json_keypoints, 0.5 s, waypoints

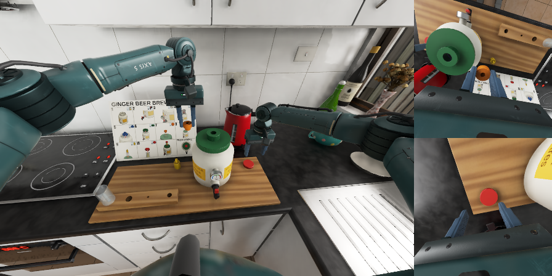R 555 -281 89, 1 0 -100, 1 100 0, 69. L 530 13 285, -1 1 -100, 1 100 1, 29. Base. Camera 115 -9 533, 79 -9 -61, -11 -99 0
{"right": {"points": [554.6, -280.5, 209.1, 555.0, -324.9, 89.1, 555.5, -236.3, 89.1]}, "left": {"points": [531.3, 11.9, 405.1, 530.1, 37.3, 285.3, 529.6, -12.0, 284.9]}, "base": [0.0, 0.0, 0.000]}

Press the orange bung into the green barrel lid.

{"right": {"points": [554.6, -279.2, 209.5, 555.0, -324.3, 89.7, 555.6, -235.7, 89.2]}, "left": {"points": [529.9, -73.5, 412.2, 529.0, -56.3, 292.2, 528.6, -91.3, 292.3]}, "base": [-0.3, 0.4, 0.000]}
